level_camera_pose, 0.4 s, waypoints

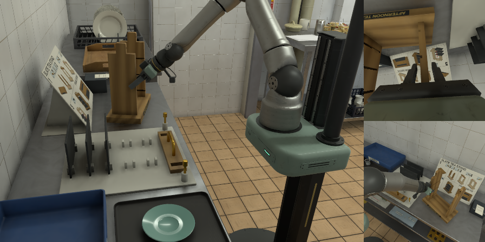R -192 477 1293, -75 65 4, -6 0 -100, 38. Base. Camera 650, 1 45 89, 100 -2 0
R452619573425565504494500400038 B500500500

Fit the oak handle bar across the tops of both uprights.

R470608566433575497519514403038
